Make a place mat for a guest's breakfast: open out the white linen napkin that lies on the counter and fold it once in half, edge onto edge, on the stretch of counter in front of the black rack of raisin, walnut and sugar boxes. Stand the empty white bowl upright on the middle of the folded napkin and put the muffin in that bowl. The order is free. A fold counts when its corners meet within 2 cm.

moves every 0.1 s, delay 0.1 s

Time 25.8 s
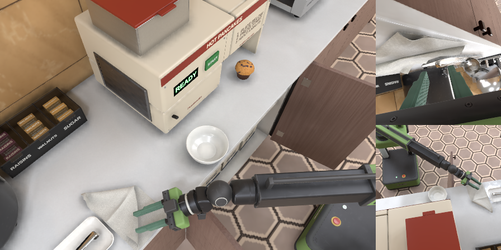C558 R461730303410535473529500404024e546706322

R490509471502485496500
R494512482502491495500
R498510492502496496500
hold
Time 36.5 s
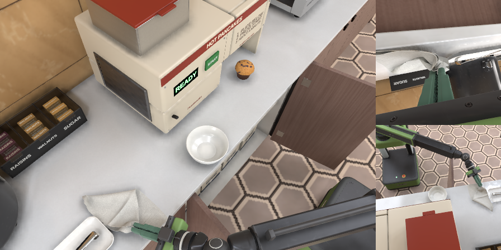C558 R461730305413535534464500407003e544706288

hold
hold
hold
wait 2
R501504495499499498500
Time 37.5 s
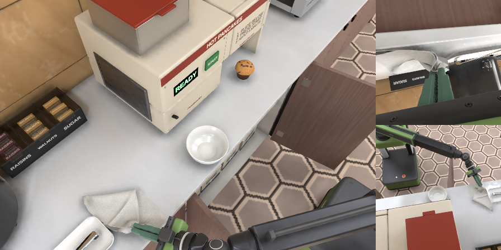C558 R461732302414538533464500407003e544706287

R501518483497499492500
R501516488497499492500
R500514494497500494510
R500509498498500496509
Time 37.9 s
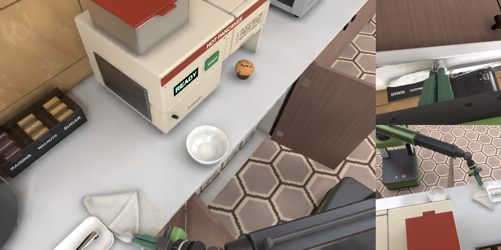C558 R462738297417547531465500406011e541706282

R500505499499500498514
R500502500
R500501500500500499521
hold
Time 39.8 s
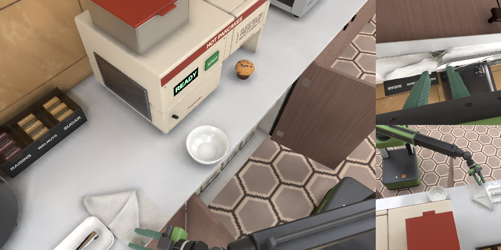C558 R461733296413540528470500405029e543706283

R500500499500470500497
R500499499500469500500
R500499499500469500500
R500499499499469500500
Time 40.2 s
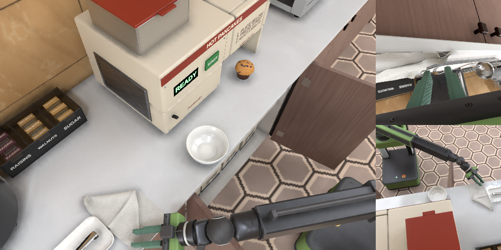C558 R461734296409541497503500400026e547706300

R500499499499468500496
R500499499499469500500
R500499498500472500500
R500499498500479500500
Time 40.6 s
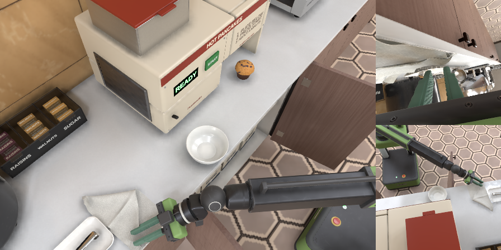C558 R461734296416541465538500407022e544706319

hold
R500499499
hold
R500500499500499500500
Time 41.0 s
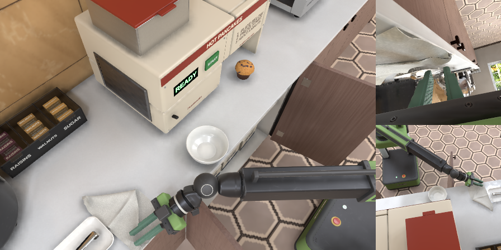C558 R461734296421541454550500414022e539706327

R500500500
hold
hold
R500506500501500497500
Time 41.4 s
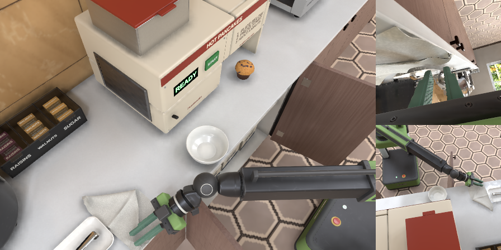C558 R461734296422541453551500414022e539706327

R501513500503500495500
R500516500504500494500
R500514501504500494500
R500510501
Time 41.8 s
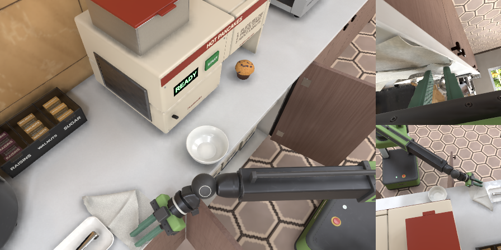C558 R461738296424547455551500414022e537706326

hold
hold
hold
R500497500499500501500
R500494500498500503500
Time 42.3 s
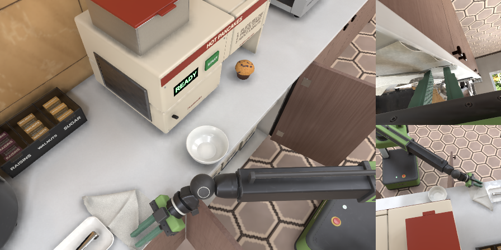C558 R462739296425549455551500414022e537706326

R500492503498499503500
R500493505
R500498505500498501500
R500503504501497499500
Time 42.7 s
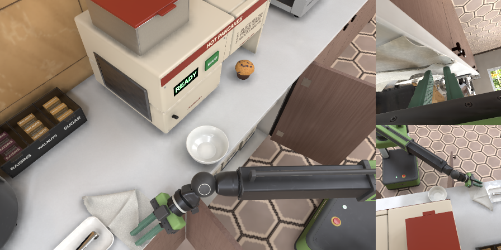C558 R462737297424546454552500415022e537706328

R500507503501498498500
R499507502501499497500
R500505501501500498500
R500503500501500499500
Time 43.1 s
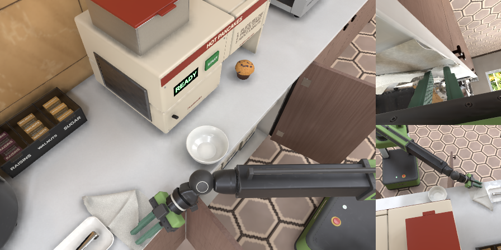C558 R461739297426548453554500416022e536706329

hold
hold
hold
R500501500500500500490
R500501500500499500490
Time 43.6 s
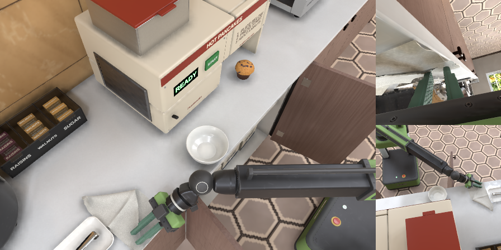C558 R462739297426549453554500416021e536706329

R499501500500500500493
R499501500500500500494
hold
R500501500500500500495
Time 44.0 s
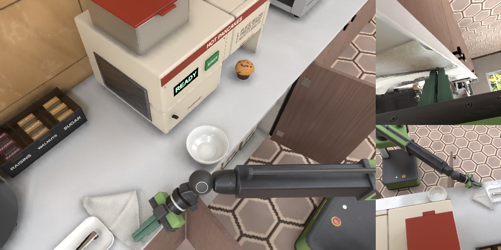C558 R462739297426549453554500416002e536706329

hold
R500500501
R499494504498501502500
R499487507497503505500
R500480513495505508500
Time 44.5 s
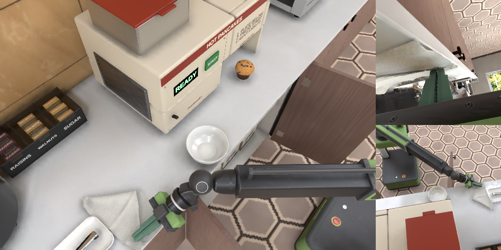C558 R461738298426547453553500415002e537706330

R500477517495506509500
R500479520495507509500
R499483519496506507500
R499489513498504504500
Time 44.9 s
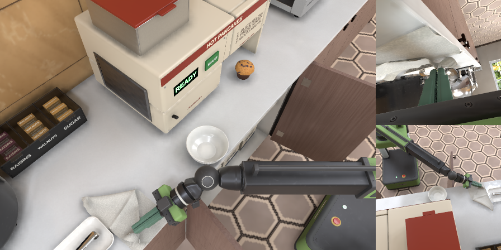C558 R461732303419538455548500412002e541706333

R499495507499502502500
R500498502
hold
hold
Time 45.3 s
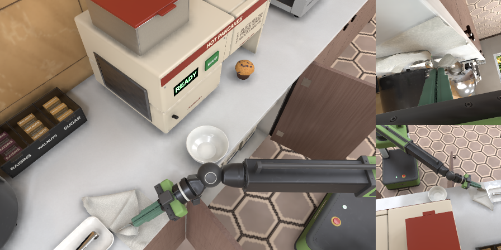C558 R461729306416534458545500411002e542706334

R500500500
R500497503500502501500
R500492508499504503500
R500486516497507506500
R499480524496510508500
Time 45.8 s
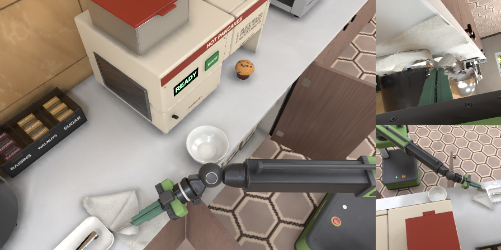C558 R461728308414532460543500410002e544706335

R499477531496513509500
R498477537497515510500
R498479542498518509500
R498482547499520508500
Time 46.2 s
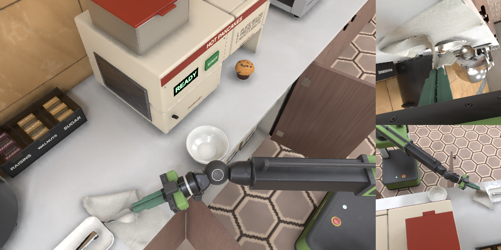C558 R461721318406522472529500404002e549706337

R498486547499519506500
R498490543499517504500
R498493539499516503500
R498496535500515502500
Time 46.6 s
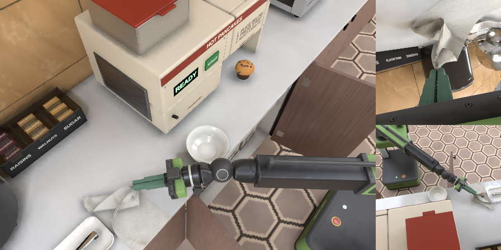C558 R460717332402516491510500400002e551706338

R498499533500514501500
R498501532500513500500
R498504535500514498500
R498508541500517497500
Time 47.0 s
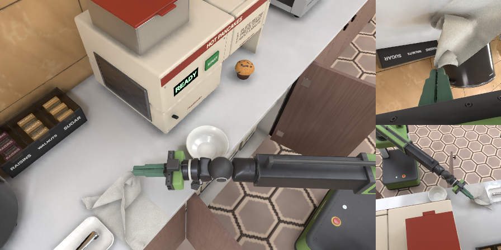C558 R459716345401515508492500400002e550706339

R497511547499519495500
R497515549498520494500
R497518547498519492500
R498521542497517491500
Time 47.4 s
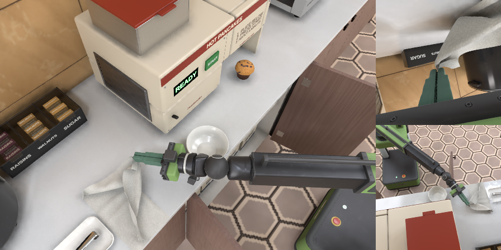C558 R459720358405520526474500404002e547706340

R498523537496515490500
R498524532495513490500
R498523527495512490500
R498522523496510491500
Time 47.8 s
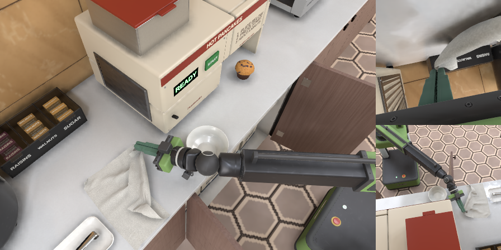C558 R458727372414531541456500410002e540706343

R499519519496508492500
R499517516496506493500
R499515513496505494500
R499512510497504495500
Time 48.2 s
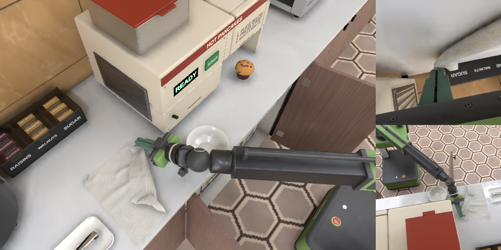C558 R457734379423541548447500415002e534706345

R499509508498504496500
R500505505
R500503502499501499500
hold
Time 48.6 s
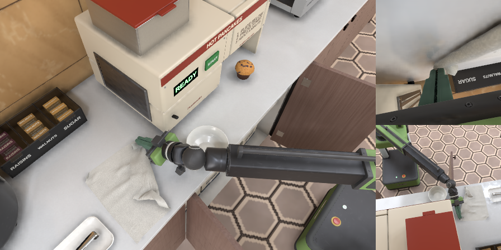C558 R457737382427546550443500418002e531706347

R500500500
hold
R500500500500500500521
hold
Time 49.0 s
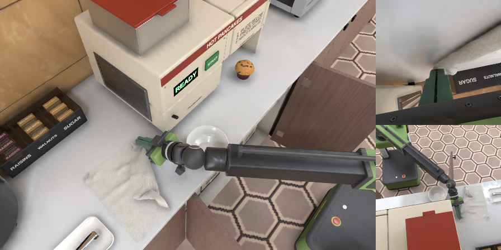C558 R457737382427547550444500417002e531706347

hold
hold
R500499500
R500493500502500503500
R501485498504500506500
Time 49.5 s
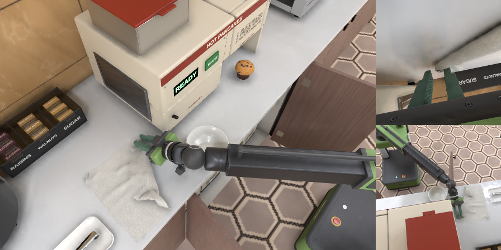C558 R457738382427547550444500417023e531706347

R502476493506499509500
R503471485508497511500
R504471472507490511500
R505475458505482510500
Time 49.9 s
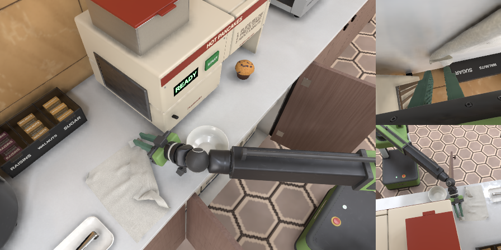C558 R458730379422535551445500416023e536706343

R506482449503475507500
R507488443502471505500
R507493445501471503500
R506498451500473501500
